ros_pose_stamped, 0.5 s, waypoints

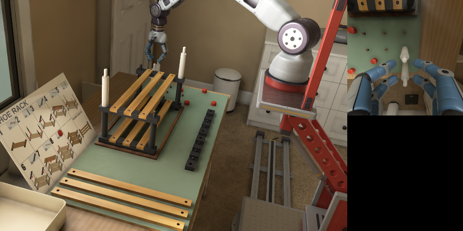R 805 -301 187, 0 0 -100, 100 0 0, 33, tips 18 -25 146, 18 24 146, -18 24 146, -18 -24 147. Base. Camera 327 1425 855, 17 -86 -49, -96 -25 11
pose: {position: {x: 0.8054, y: -0.3006, z: 0.1872}, orientation: {x: 0.706, y: 0.708, z: -0.002, w: 0.001}}
gripper: {position: 0.0330}
thumb: {thumb_x: 0.0185, thumb_y: -0.0248, thumb_z: 0.1460}
index: {index_x: 0.0184, index_y: 0.0241, index_z: 0.1464}
middle: {middle_x: -0.0184, middle_y: 0.0237, middle_z: 0.1462}
ring: {ring_x: -0.0184, ring_y: -0.0238, ring_z: 0.1467}
base: {forward: 0.0000, left: 0.0000, turn_left: 0.000}

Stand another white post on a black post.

pose: {position: {x: 0.8044, y: -0.3003, z: 0.1377}, orientation: {x: 0.706, y: 0.708, z: -0.001, w: 0.004}}
gripper: {position: 0.0329}
thumb: {thumb_x: 0.0185, thumb_y: -0.0242, thumb_z: 0.1461}
index: {index_x: 0.0184, index_y: 0.0239, index_z: 0.1465}
middle: {middle_x: -0.0184, middle_y: 0.0240, middle_z: 0.1463}
ring: {ring_x: -0.0184, ring_y: -0.0236, ring_z: 0.1466}
